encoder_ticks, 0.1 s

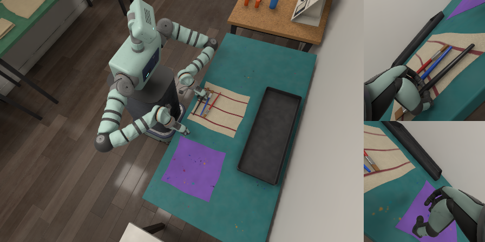R joints 57 92 -41 138 82 -84 94, 461 -267 92, 0 0 -100, 100 0 0, 17, tips 14 19 91, 14 60 92, 5 37 63. L joints 77 35 -76 125 68 -127 144, 455 19 1, 14 0 -99, -99 0 -14, 2, tips 15 -28 90, 15 -47 91, 6 -37 53. Torso joints 155. Base. Camera 732 -574 1117, -27 33 -91, 89 45 -10
2700,3090,1579,3622,2983,1095,3122,17,14,19,91,14,60,92,5,37,63,2925,2448,1188,3472,2823,603,3684,2,15,-28,90,15,-47,91,6,-37,53,155,0,0,2048

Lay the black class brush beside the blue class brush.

2701,3090,1579,3622,2983,1095,3122,17,14,19,91,14,60,92,6,37,62,2925,2449,1188,3472,2823,604,3684,0,16,-30,89,16,-45,90,6,-37,53,155,0,0,2048
